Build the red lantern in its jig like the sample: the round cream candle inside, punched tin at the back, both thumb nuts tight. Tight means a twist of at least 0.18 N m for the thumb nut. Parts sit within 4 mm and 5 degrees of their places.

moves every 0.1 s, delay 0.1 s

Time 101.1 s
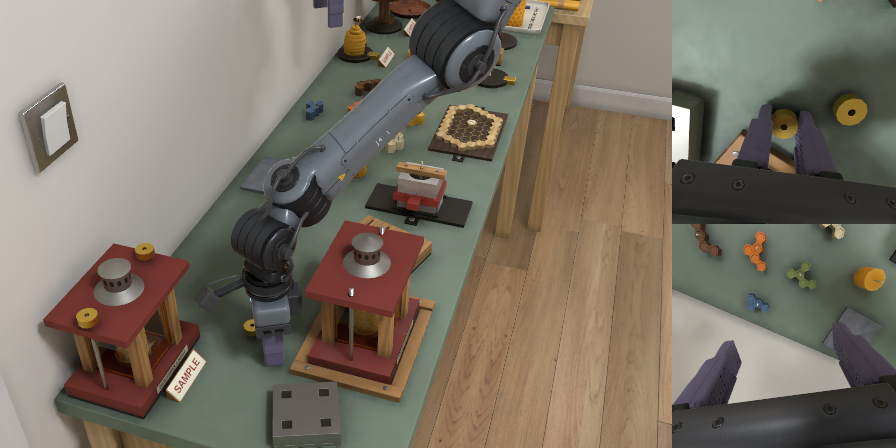C537 R494650626500600500529500404094e582606633 L473714456500600500482500598026e537606492

L500477499
L500461500
L500447500e526513511
L500441501e525511502
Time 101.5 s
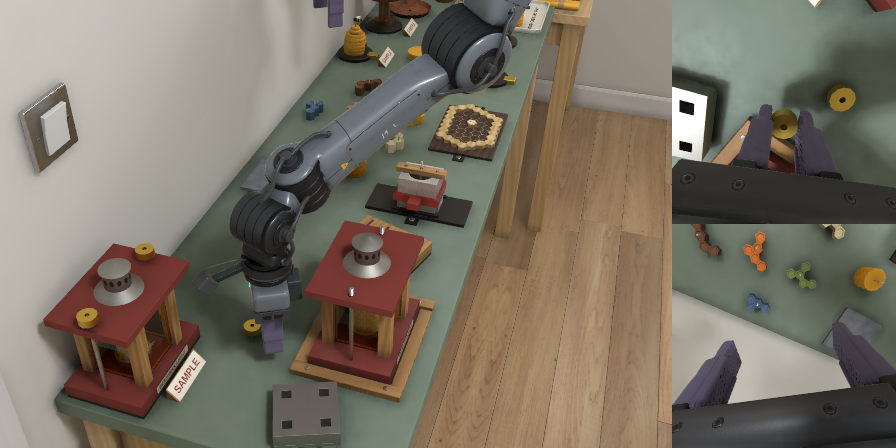C537 R494650626500600500529500404094e582606633 L473700456500600500482500598026e546611497

L502442500e522508494
L510451498501498500500
L522461494501497499500
L536466490500496499500
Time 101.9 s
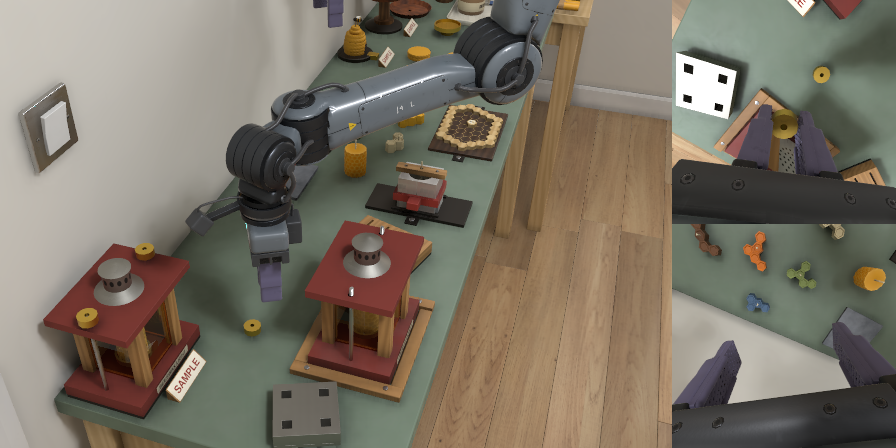C537 R494650626500600500529500404094e582606633 L477677455499600500480500598026e557614494

L544466487500495499500
L544475487500495499500
L538486488500496499500
L531499491500497499500
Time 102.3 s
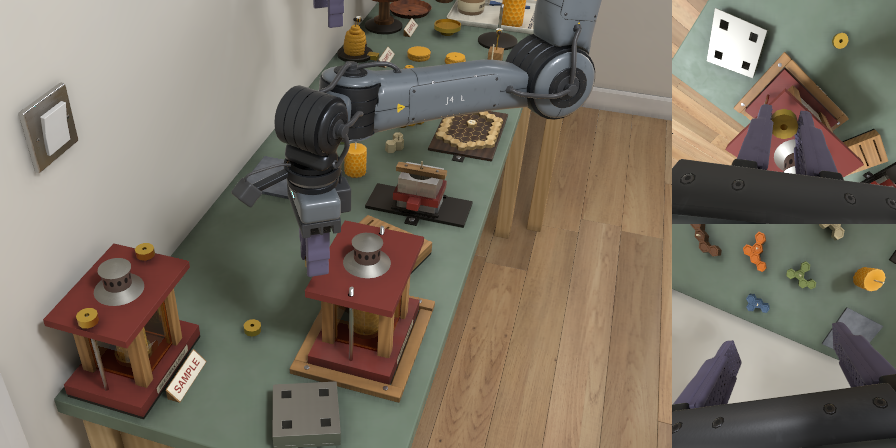C537 R494650626500600500529500404094e582606633 L492665451500600500475500597026e571616490

L522507494500497500500
L512507497
hold
hold
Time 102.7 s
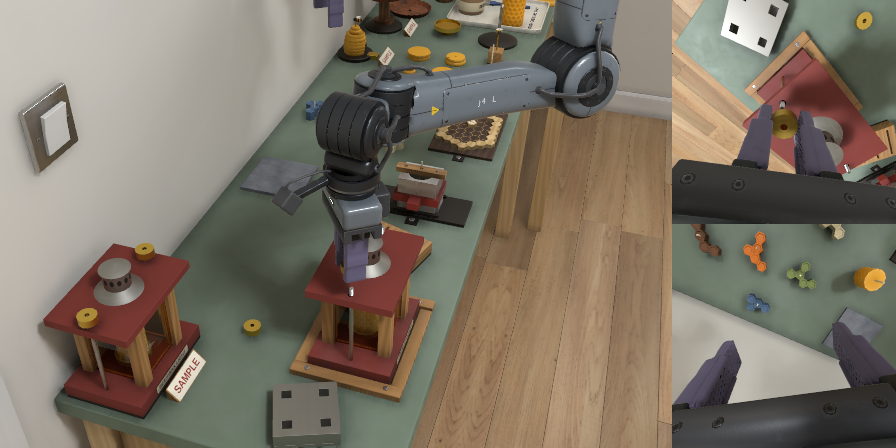C537 R494650626500600500529500404094e582606633 L502666448500600500471500596026e578617492

hold
hold
L500502500
L500504499
L499505500
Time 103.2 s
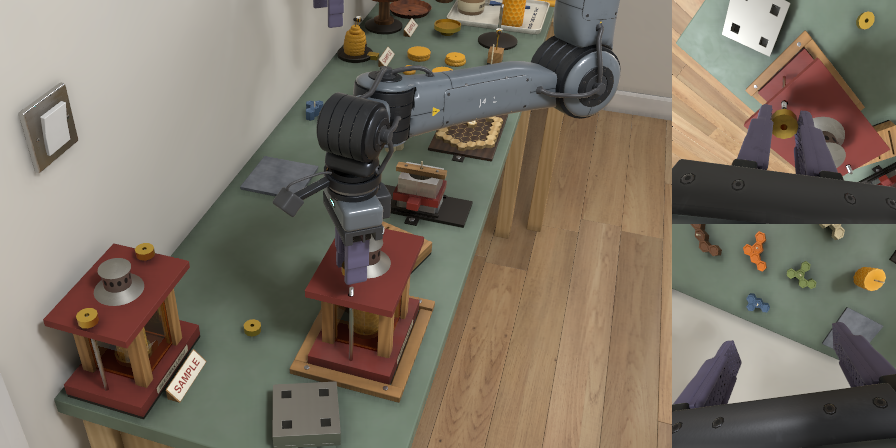C537 R494650626500600500529500404094e582606633 L502667448500600500471500596026e577617492

L499505500
L500506500
L500506500
L500505500
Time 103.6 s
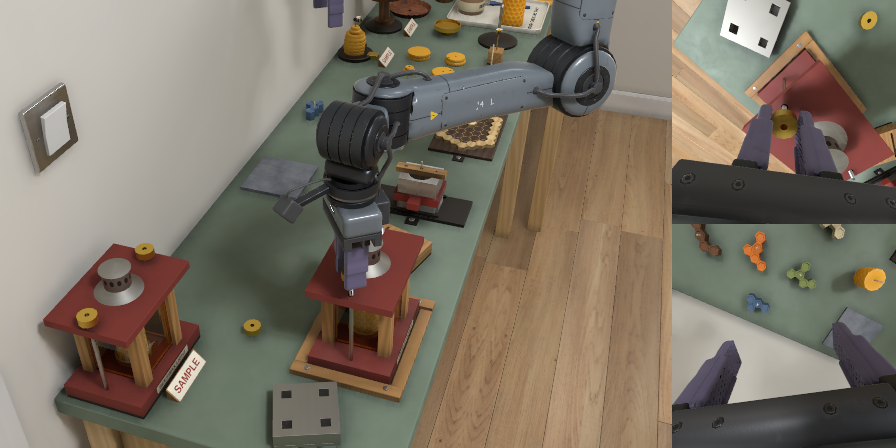C537 R494650626500600500529500404094e582606633 L502669448500600500471500596026e577617493

L500505499
L500505499
L500505500
L500505501
